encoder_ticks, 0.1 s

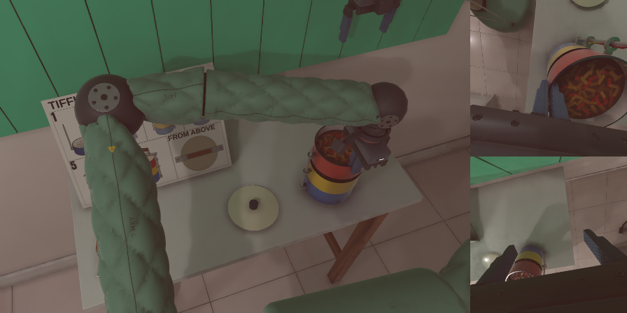R joints -24 132 32 95 127 -87 25, 731 -450 316, 0 0 -100, 0 -100 0, 110. L joints 114 -1 -88 109 113 -84 15, 443 -293 179, 0 -1 -100, 100 -7 0, 4. Torso joints 453. Camera 67 155 918, 55 -21 -81, -35 -94 1
1770,3553,2414,3132,3497,1059,2334,110,3350,2038,1052,3284,3333,1096,2217,4,453

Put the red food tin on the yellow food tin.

1770,3552,2413,3134,3496,1060,2334,110,3345,2036,1042,3293,3316,1106,2224,0,455
